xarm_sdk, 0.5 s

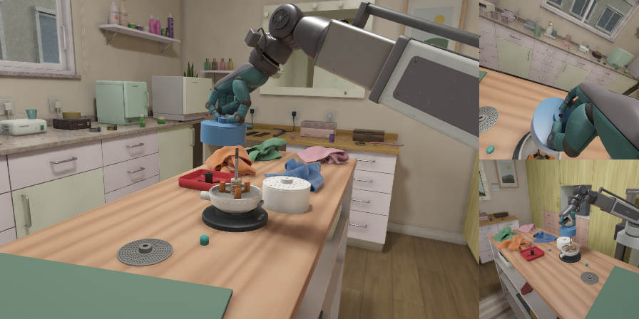R 670 -179 207, 7 24 -97, 95 -30 -1, 3, tips 17 30 105, 19 64 105, 7 33 70, -8 29 65, -17 31 57. Base. Camera 368 434 284, 39 -90 -22, -92 -40 3
arm.set_servo_cartesian([670.3, -179.3, 207.2, -179.6, -14.6, 72.2])
arm.set_gripper_position(26)
arm.move_thumb(17.1, 30.3, 104.6)
arm.move_index(18.6, 63.8, 104.7)
arm.move_middle(6.9, 32.6, 69.8)
arm.move_ring(-7.8, 28.8, 64.8)
arm.move_little(-17.0, 30.9, 56.8)
base.move(0.0, 0.0, 0.0)

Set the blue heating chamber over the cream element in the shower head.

arm.set_servo_cartesian([645.0, -186.9, 167.3, -179.1, -14.5, 72.3])
arm.set_gripper_position(0)
arm.move_thumb(17.8, 40.1, 99.4)
arm.move_index(20.0, 54.4, 100.4)
arm.move_middle(6.9, 32.8, 69.6)
arm.move_ring(-8.0, 29.0, 63.6)
arm.move_little(-16.5, 30.9, 57.5)
base.move(-0.1, 0.1, 0.0)
